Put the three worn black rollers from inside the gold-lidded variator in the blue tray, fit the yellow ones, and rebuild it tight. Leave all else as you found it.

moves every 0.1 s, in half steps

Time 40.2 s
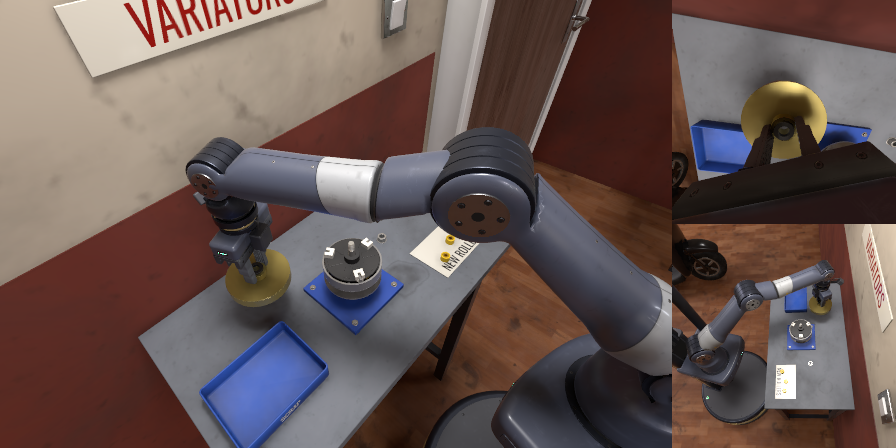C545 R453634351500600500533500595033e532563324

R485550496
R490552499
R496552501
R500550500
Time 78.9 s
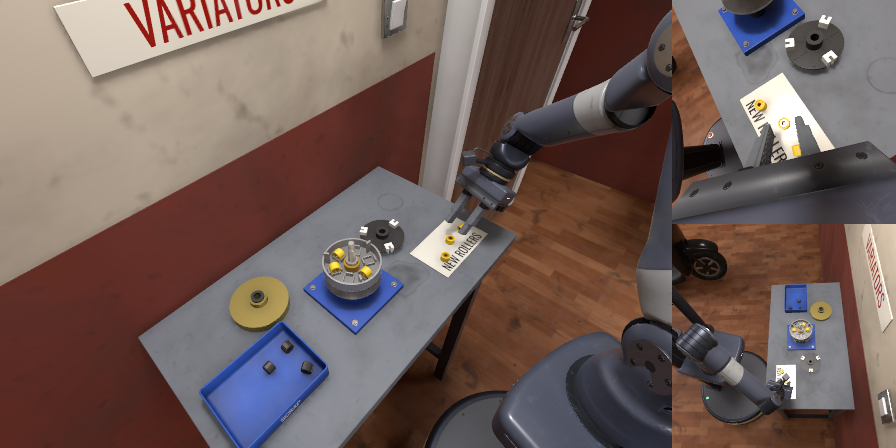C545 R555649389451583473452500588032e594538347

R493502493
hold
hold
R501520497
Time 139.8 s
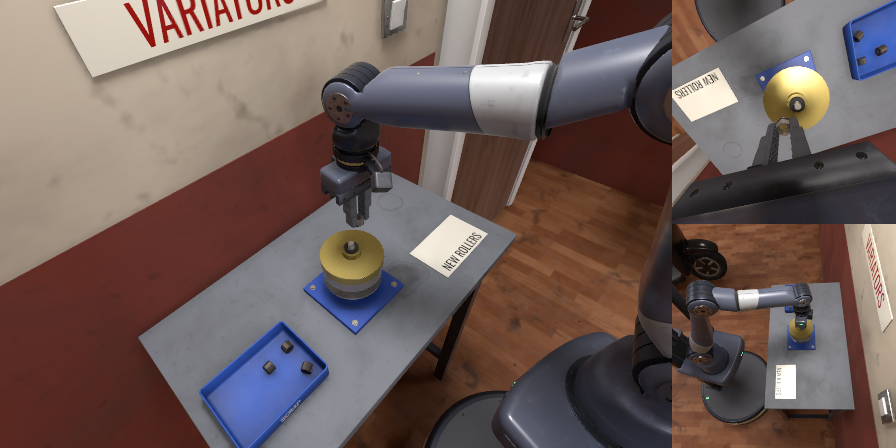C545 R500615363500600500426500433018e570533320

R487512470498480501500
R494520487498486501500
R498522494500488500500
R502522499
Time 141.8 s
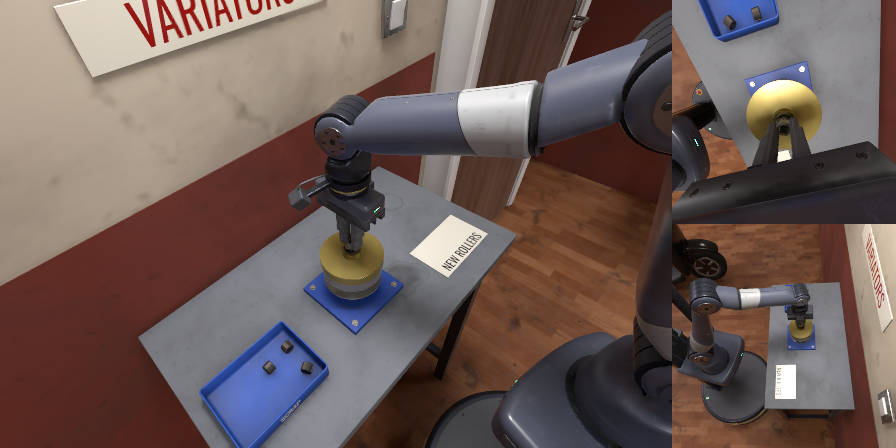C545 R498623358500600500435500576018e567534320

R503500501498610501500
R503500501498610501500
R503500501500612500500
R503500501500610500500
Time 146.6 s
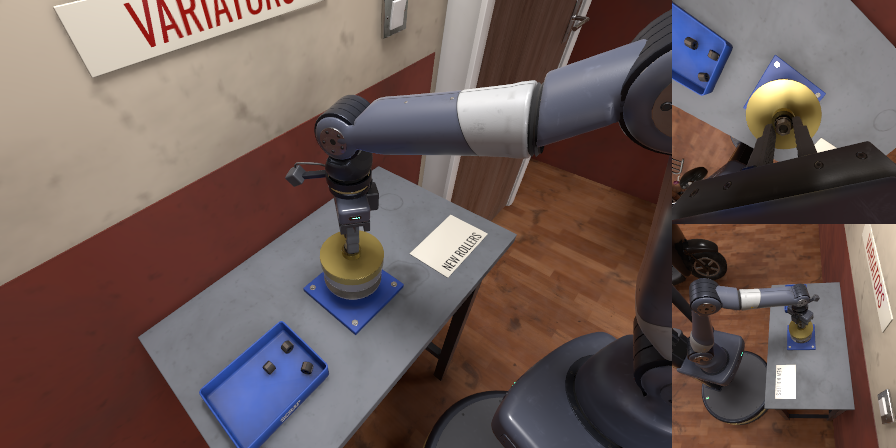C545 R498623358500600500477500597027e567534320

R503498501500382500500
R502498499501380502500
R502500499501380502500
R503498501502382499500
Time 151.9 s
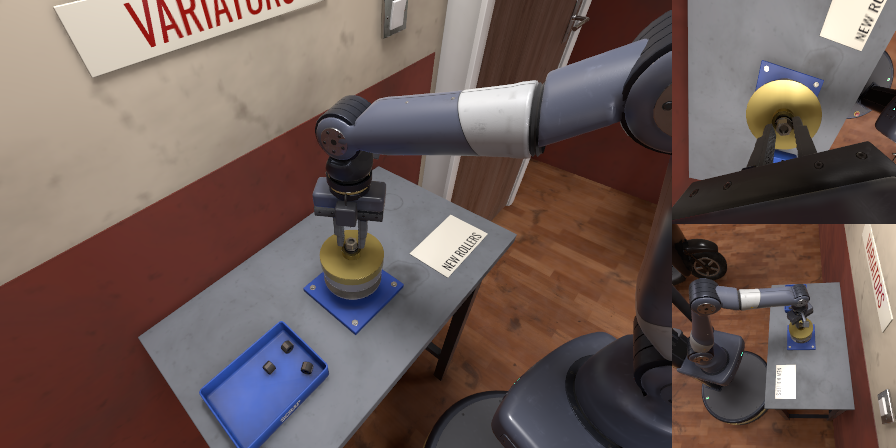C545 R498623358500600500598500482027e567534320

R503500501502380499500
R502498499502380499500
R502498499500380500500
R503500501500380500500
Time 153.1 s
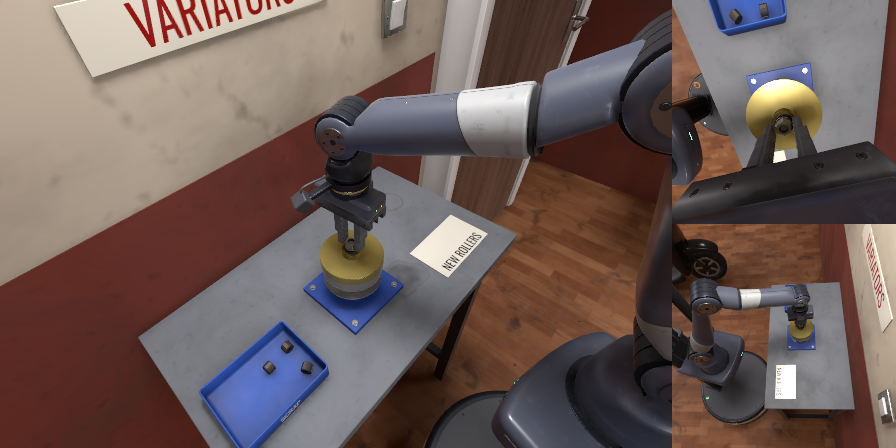C545 R498624358500600500416500554027e567534320

R503498501500382500500
R503498501500390500500
R503498501501430502500
R502498499501474502500
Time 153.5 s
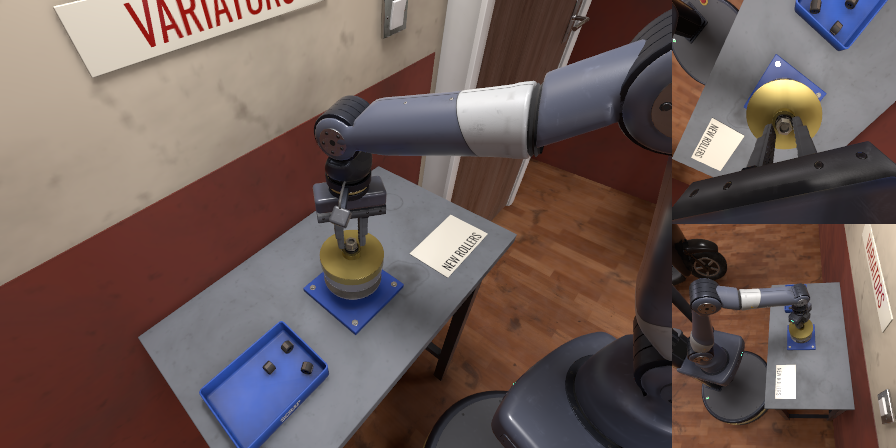C545 R498623358500600500401500483027e567534320

R502500499500496500500
hold
R503498501500502500473
R503498501500506500500
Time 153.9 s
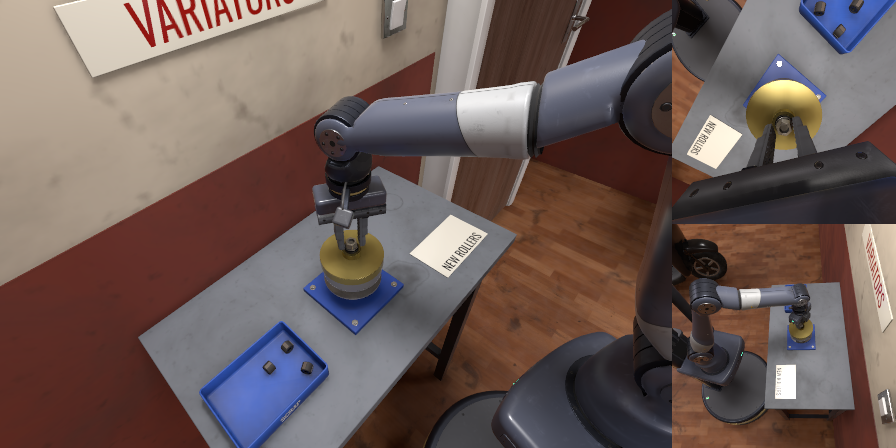C545 R498623358500600500402500482023e567534320

R503498501500516500500
R503498501498544501500
R503500501498576501500
R503500501500598500500
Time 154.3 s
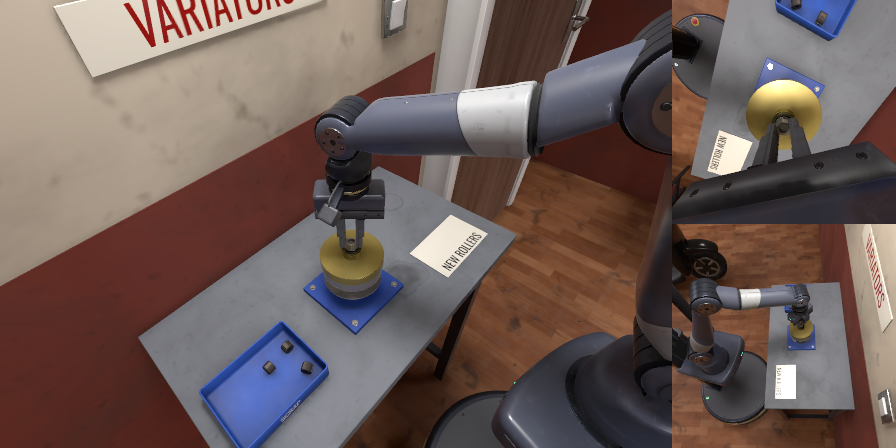C545 R498623358500600500401500514018e567534320

R503500501500612500500
R503500501500616500500
R503500501500618500500
R503500501500620500500
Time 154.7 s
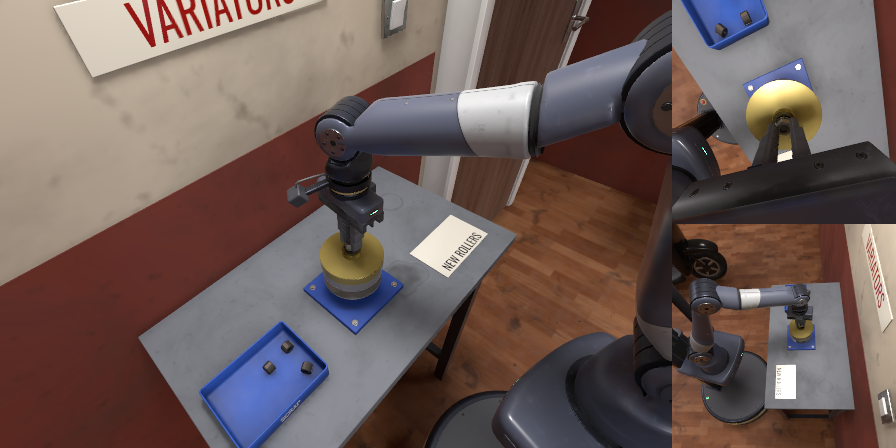C545 R498623358500600500436500577018e567534320

R503500501498618501500
R503500501498620501500
R503500501498618501500
R503500501498616501500
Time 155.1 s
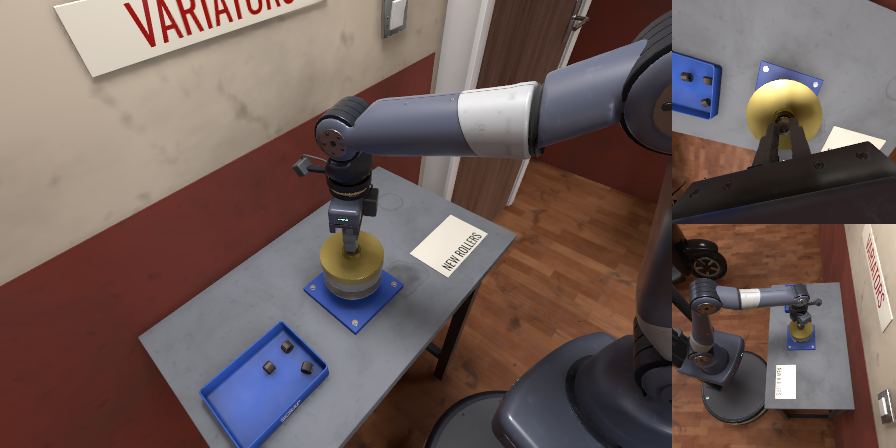C545 R498623358500600500529500596018e567534320

R503500501498620501500
R503500501498618501500
R503500501498620501500
R503500501498618501500
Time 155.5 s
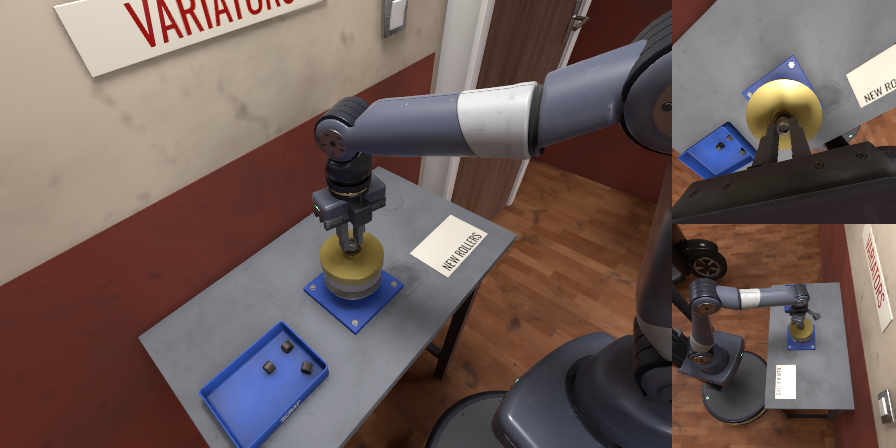C545 R498624358500600500593500538018e567534320

R503500501498618501500
R503500501498618501500
R503500501498620501500
R503500501500618500500
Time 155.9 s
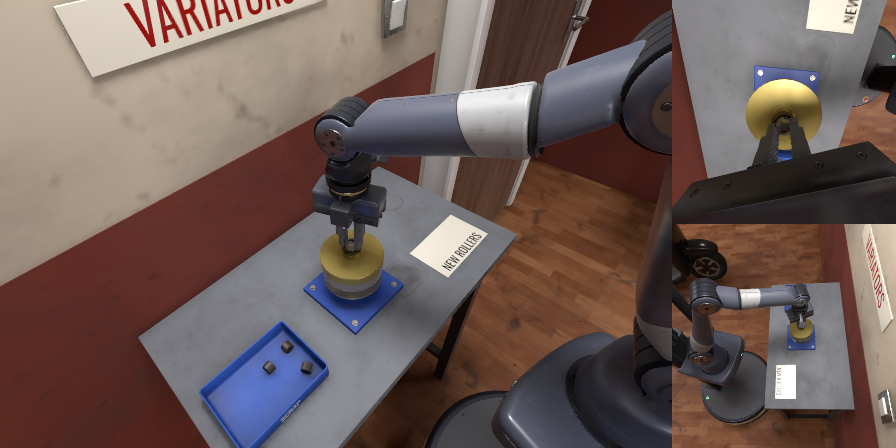C545 R498624358500600500588500453018e567534320

R503502501500618500500
R503502501498620501500
R503502501498620501500
R503502501500616500500
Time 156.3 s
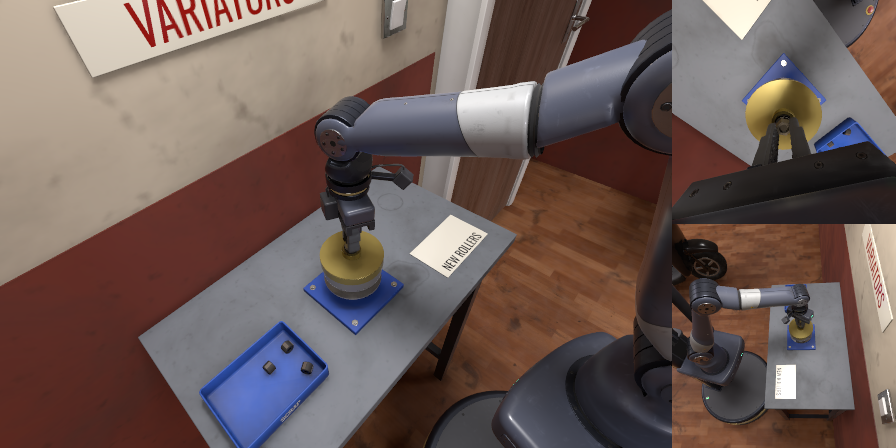C545 R498624358500600500519500402018e567534320

R503502501500610500500
R503502501500570500500
hold
hold
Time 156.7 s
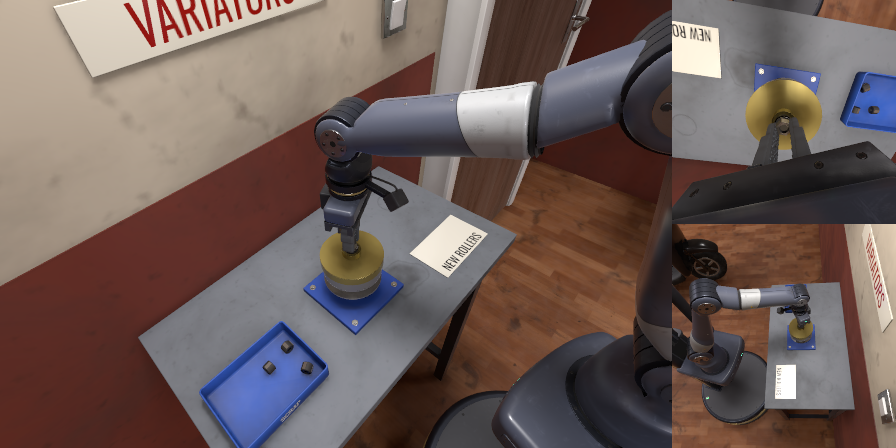C545 R498624358500600500467500406018e567534320

hold
R503502501500494500510
R503502501500484500509
R503500501500454500500
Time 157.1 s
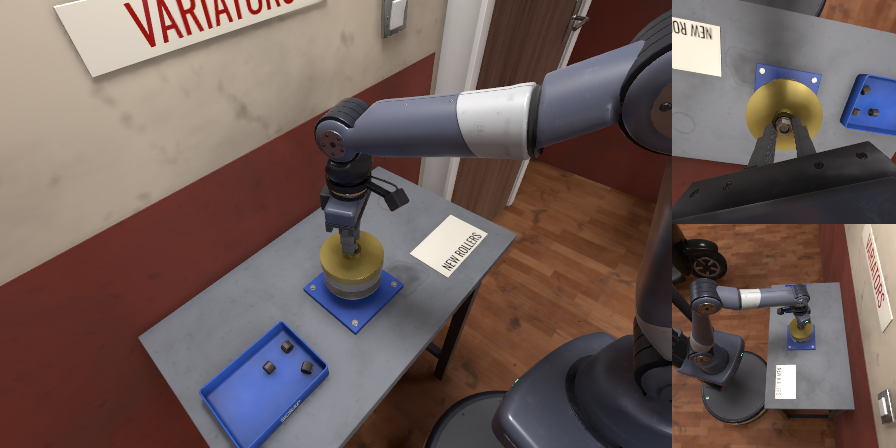C545 R498624358500600500471500404027e567534320

R503498501500424500500
R503496501500400500500
R502498499500388500500
R502498499500384500500
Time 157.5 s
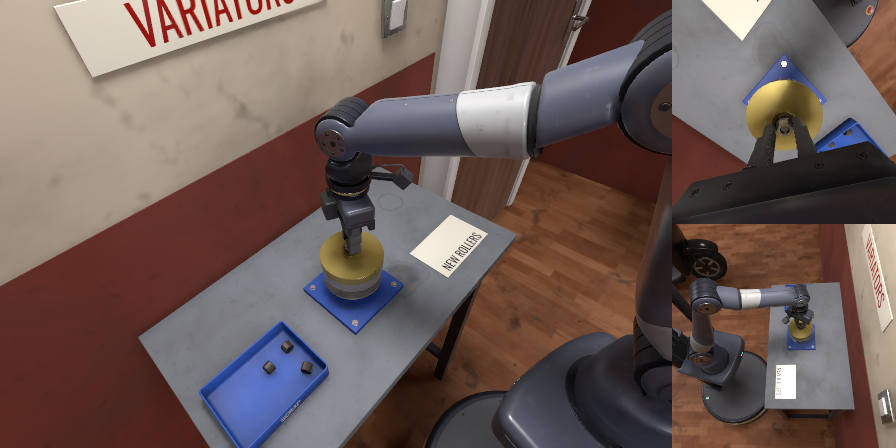C545 R498624358500600500539500408027e567534320

R502498499500382500500
R503498501500380500500
R503500501500384500500
R503500501500382500500
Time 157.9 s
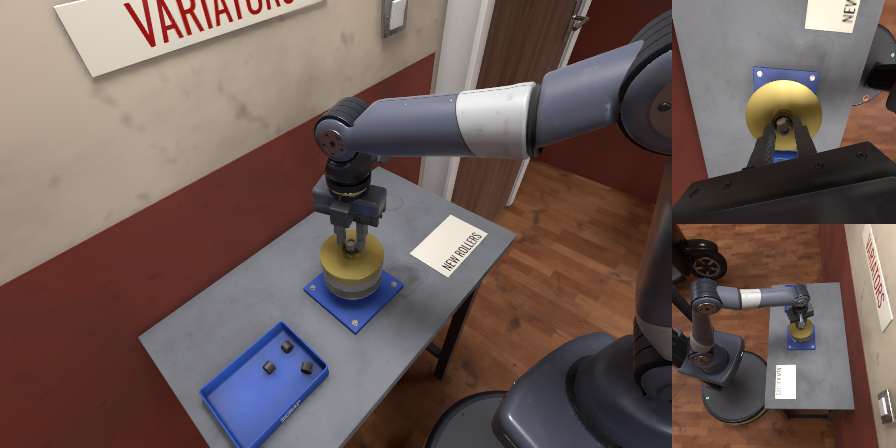C545 R498624358500600500592500461027e567534320

R502498499500382500500
R502498499501382502500
R503498501501380502500
R503498501500382500500
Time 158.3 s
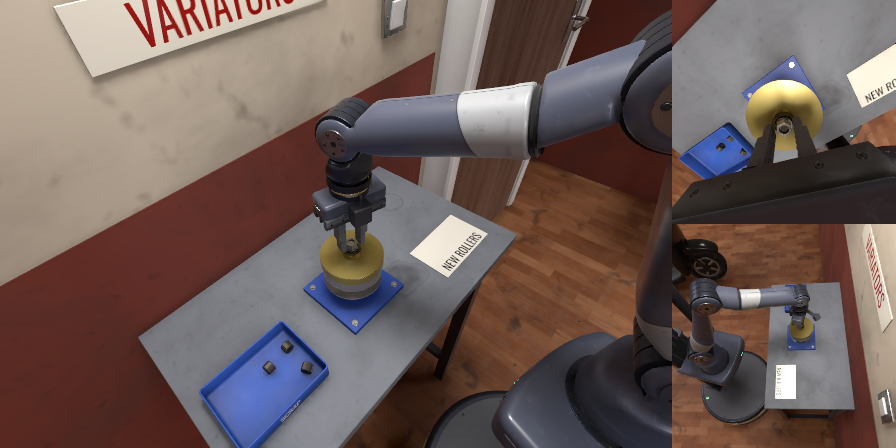C545 R498624358500600500582500557027e567534320

R503498501500384500500
R502500499500384500500
R502500499502384499500
R503498501502382499500
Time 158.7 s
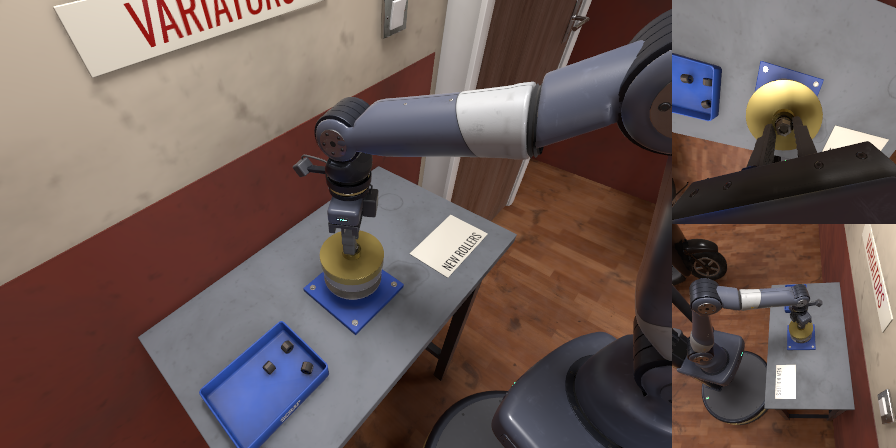C545 R498624358500600500510500600027e567534320

R503498501500382500500
R503498501500382500500
R502500499501380502500
R502498499501380502500
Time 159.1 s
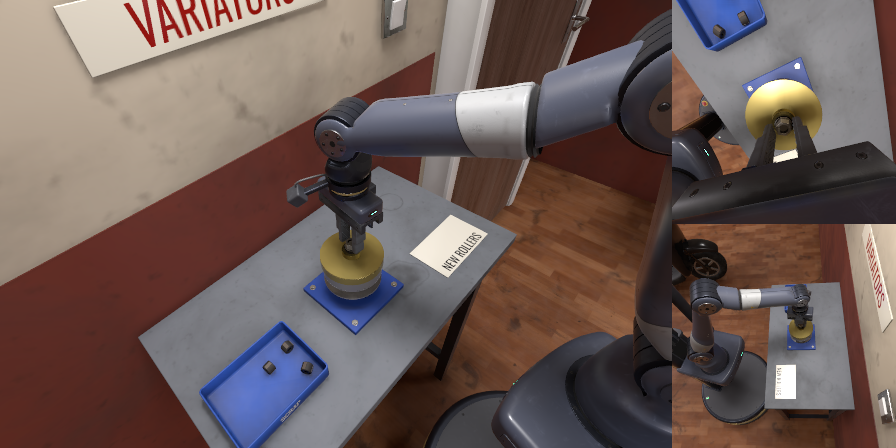C545 R498624358500600500429500571027e567534320

R503498501500382500500
R503498501500382500500
R503500501500388500500
R503498501500430500500
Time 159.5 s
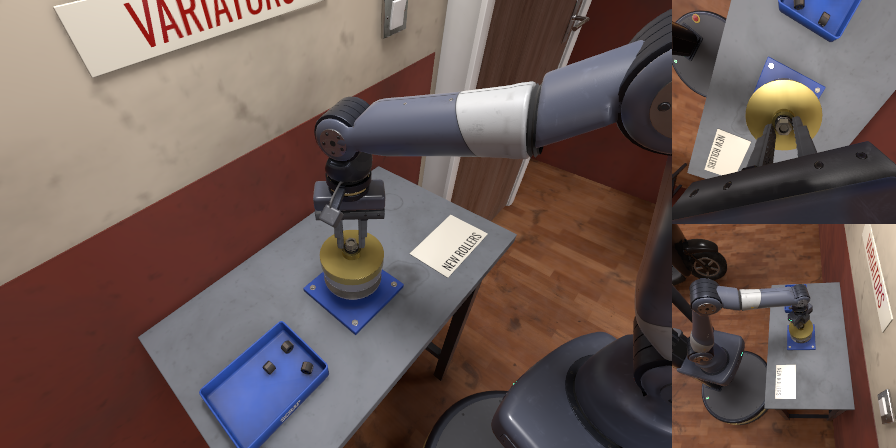C545 R498624358500600499400500493027e567534320

R502498499500476500500
R502498499501496502500
hold
hold
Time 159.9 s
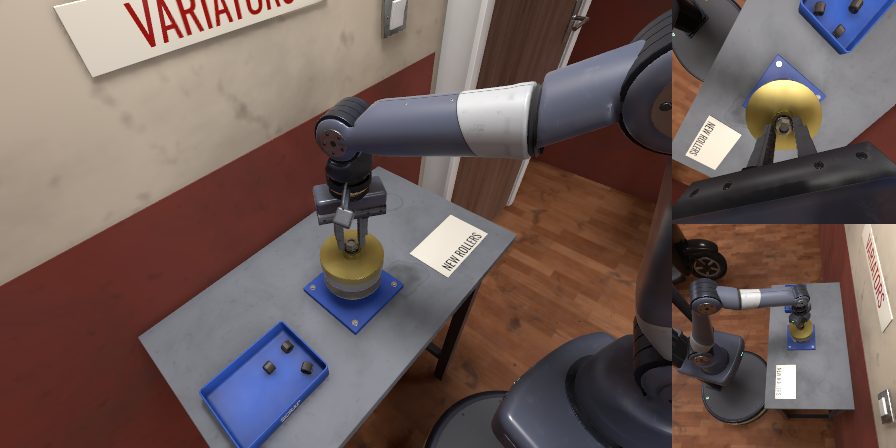C545 R498624358500600500402500481027e567534320

R503500501500506500473
R503500501500518500500
R503500501500546500500
R503498501500574500500
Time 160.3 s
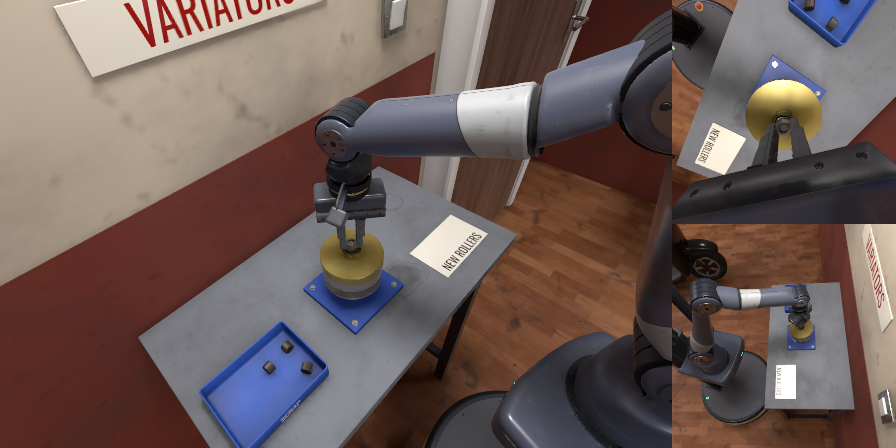C545 R498624358500600500400500499018e567534320

R502498499500596500500
R502498499500612500500
R502498499498616501500
R502498499498618501500
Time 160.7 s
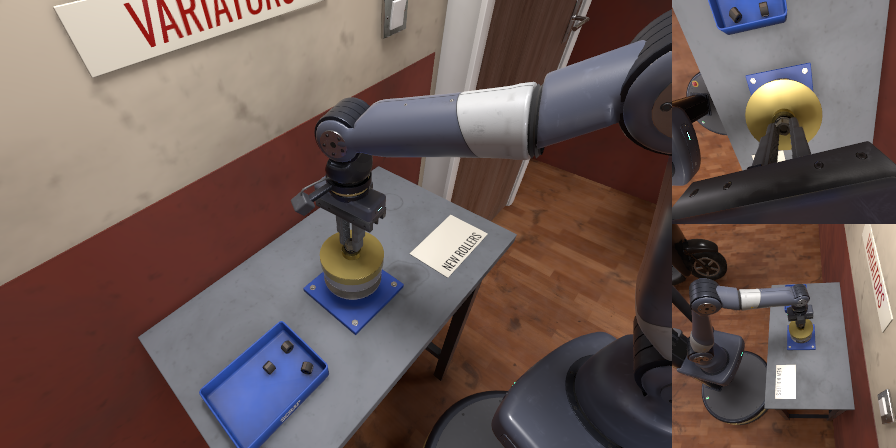C545 R498624358500600500421500562018e567534320

R502498499498618501500
R502498499498620501500
R503500501498618501500
R503500501498618501500
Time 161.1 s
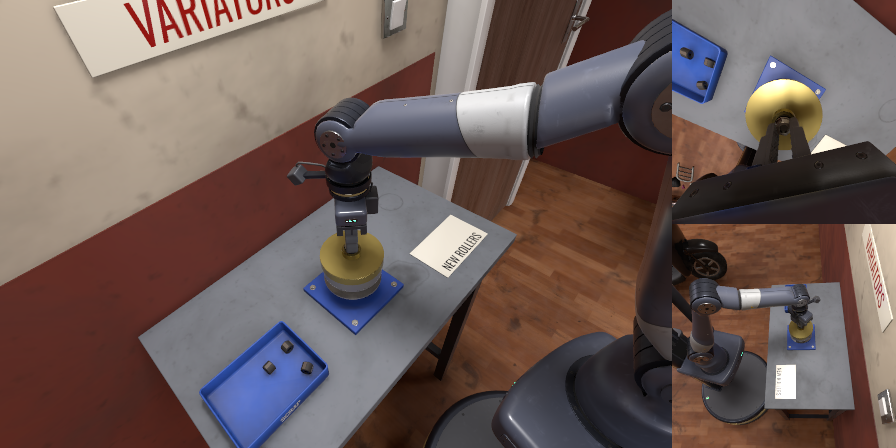C545 R498624358500600500497500600018e567534320

R503500501498618501500
R501500502498618501500
R501500502498620501500
R501500502498620501500
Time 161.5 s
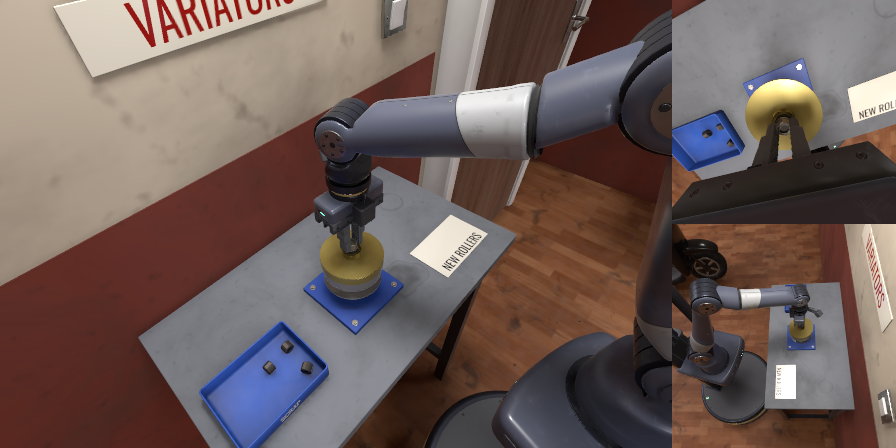C545 R498624358500600500582500557018e567534320

R501500502500618500500
R503500501500618500500
R503500501500616500500
R503500501500620500500
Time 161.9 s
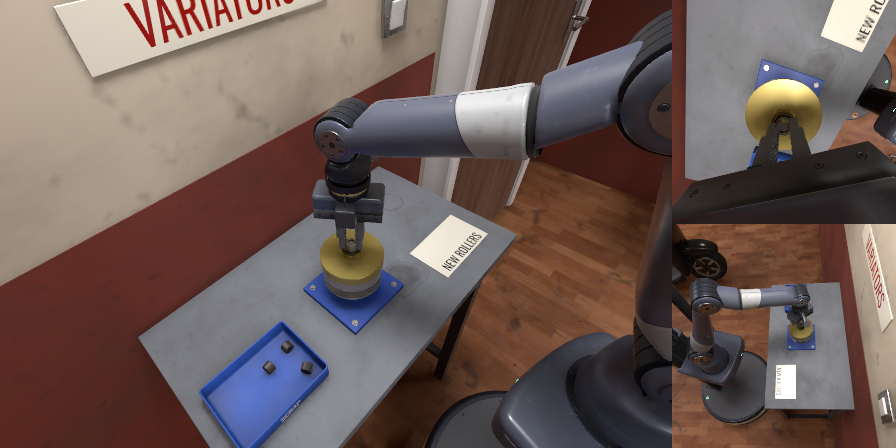C545 R498624358500600500596500473018e567534320

R504500502500618500500
R504500502500616500500
R504500502500618500500
R504500502500618500500
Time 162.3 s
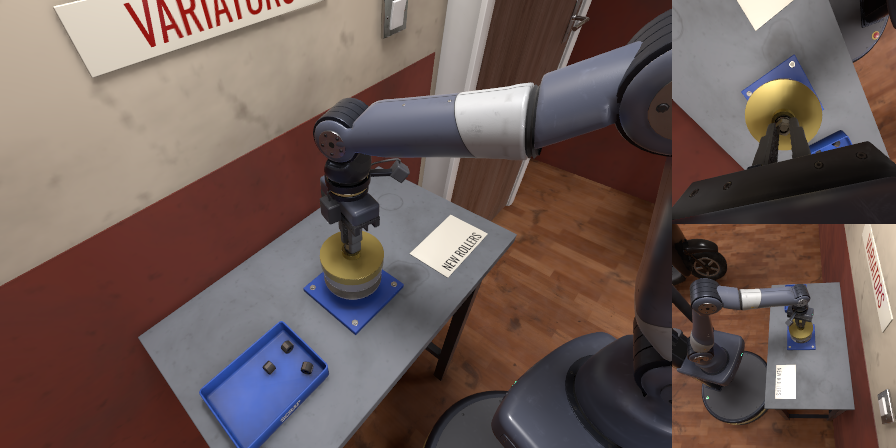C545 R498624358500600500540500408018e567534320

R503500501500616500500
R503500501500610500500
R504500499500570500500
hold
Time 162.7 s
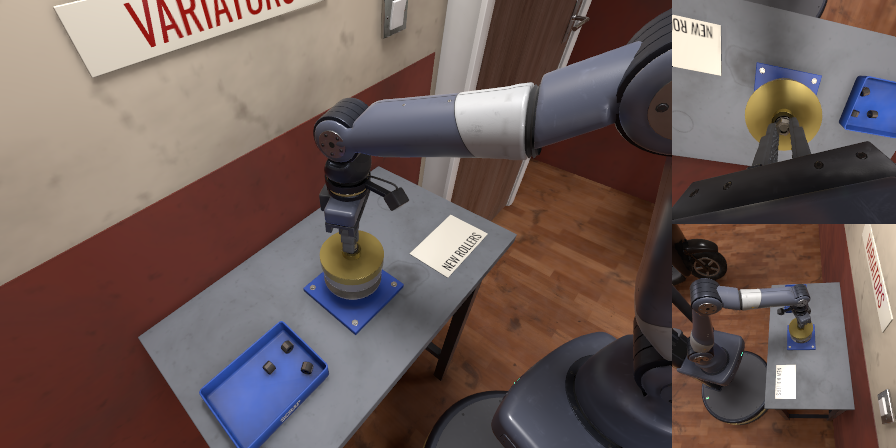C545 R498624358500600500468500405018e567534320

hold
hold
R504498499500494500510
R504498499500484500509
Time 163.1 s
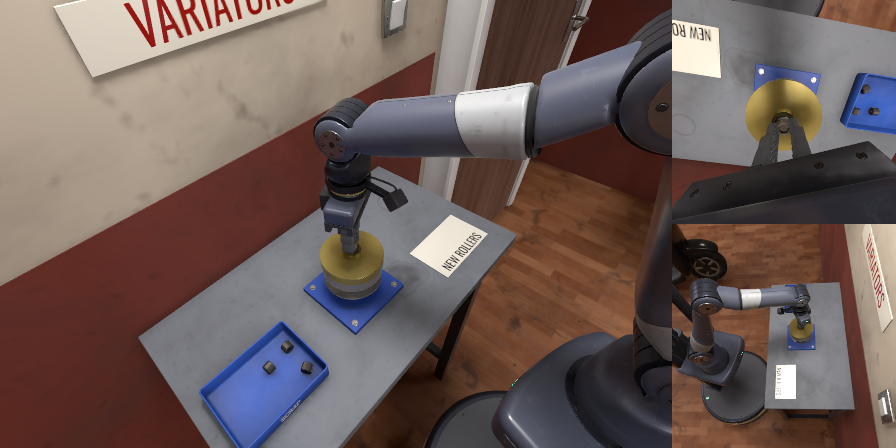C545 R498624358500600500469500405023e567534320

R504498499501454502500
R503498501501424502500
R503498501500400500500
R503500501500390500500
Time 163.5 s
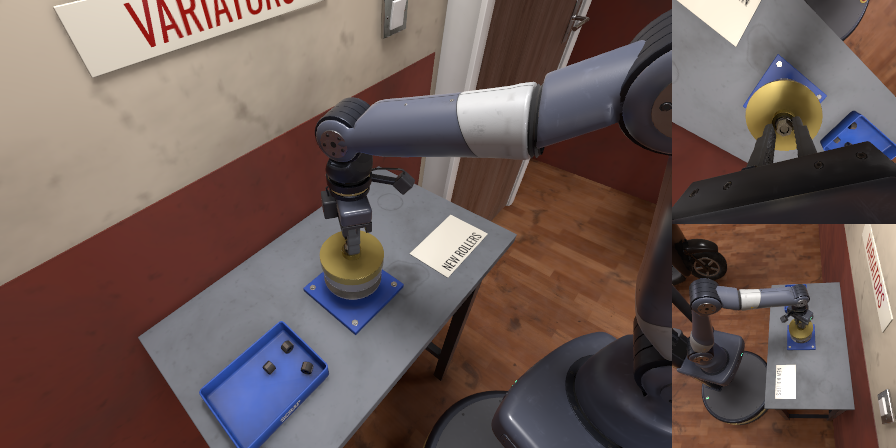C545 R498624358500600500528500404027e567534320

R502500499500382500500
R502498499500382500500
R503498501500384500500
R503498501500380500500
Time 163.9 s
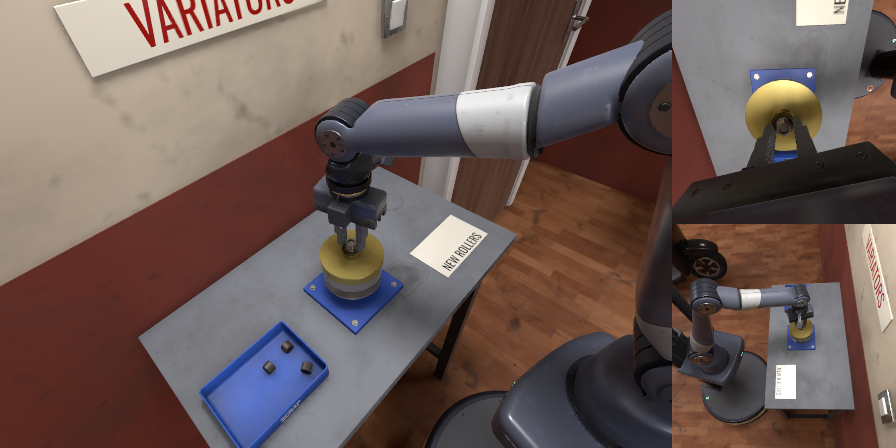C545 R498624358500600500587500451027e567534320

R503498501500382500500
R502498499501384502500
R502500499501382502500
R502500499500384500500
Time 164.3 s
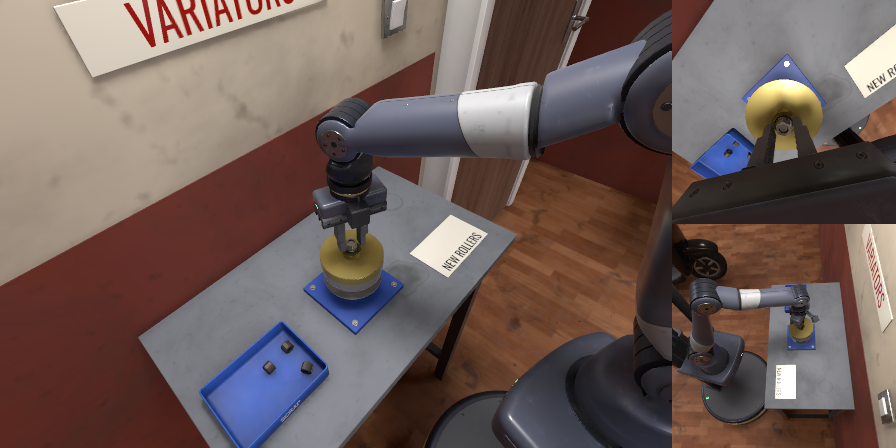C545 R498624358500600500589500546027e567534320

R503500501502380499500
R503498501502380499500
R503498501500384500500
R503498501500382500500
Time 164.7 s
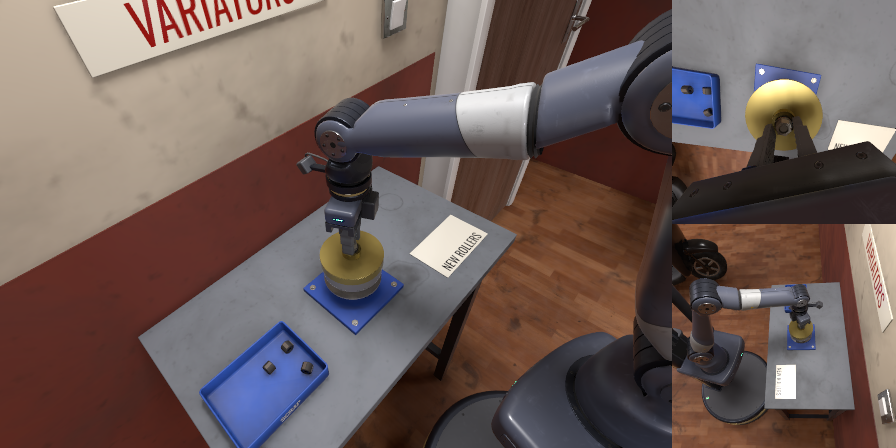C545 R498624358500600500520500598027e567534320

R503498501500382500500
R502498499500384500500
R502500499500382500500
R502498499500382500500
